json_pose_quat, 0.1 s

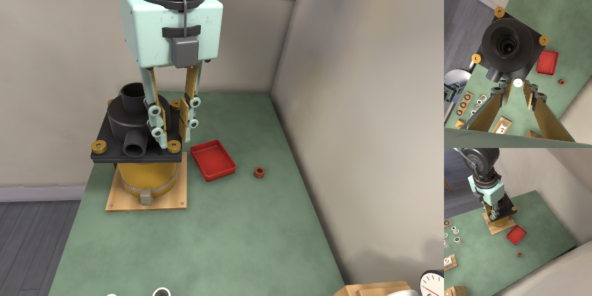R 631 -556 248, 2 3 -100, 39 -92 -2, 35. Camera 250 -584 581, 70 -14 -70, -10 -99 9
{"arm": {"position": [0.631, -0.556, 0.248], "rotation": [0.011, -0.980, -0.196, -0.014], "gripper": 0.035}}

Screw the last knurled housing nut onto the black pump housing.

{"arm": {"position": [0.631, -0.556, 0.247], "rotation": [0.005, -0.925, -0.380, -0.016]}}
